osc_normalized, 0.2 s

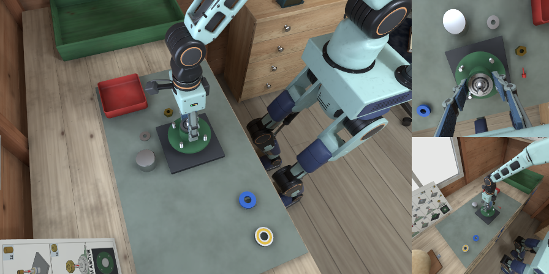R 527 11 109, 0 0 -100, 0 -100 0, 57. Base. Camera 651 424 748, -21 -48 -85, -93 35 3

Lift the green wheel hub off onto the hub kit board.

[0.000, -0.001, 0.150, 0.000, 0.000, 0.000, 0.36, 0.000, 0.000, 0.000]
